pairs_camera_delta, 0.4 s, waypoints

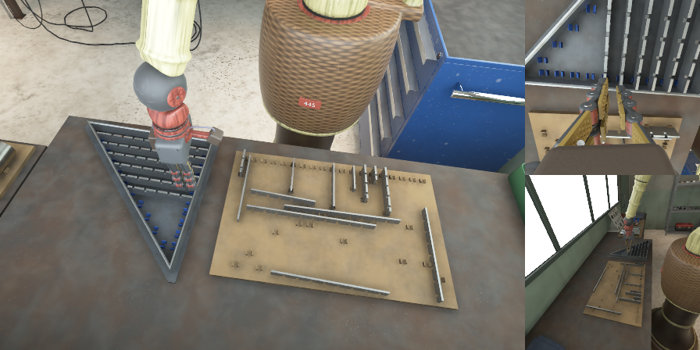R -175 11 738, -4 56 83, 4 -83 56, 12. Camera 714, 4 -56 -83

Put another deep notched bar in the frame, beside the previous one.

position x=+151 y=-2 z=+8 rotation rx=+1.2 ry=-14.6 rz=-21.9
